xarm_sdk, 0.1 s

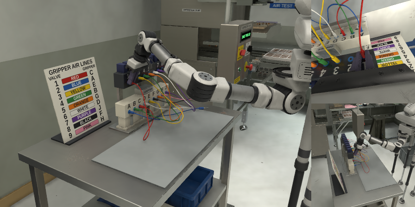R 907 -22 259, 41 -10 -91, 22 98 -1, 13. Base. Camera 347 1189 652, 32 -88 -35, -94 -34 0
arm.set_servo_cartesian([907.3, -21.7, 259.1, -179.5, 24.7, 167.7])
arm.set_gripper_position(98)
base.move(0.0, 0.0, 0.0)

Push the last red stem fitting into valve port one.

arm.set_servo_cartesian([903.5, -20.8, 259.0, -179.5, 25.8, 167.7])
arm.set_gripper_position(0)
base.move(0.6, -0.1, 0.0)
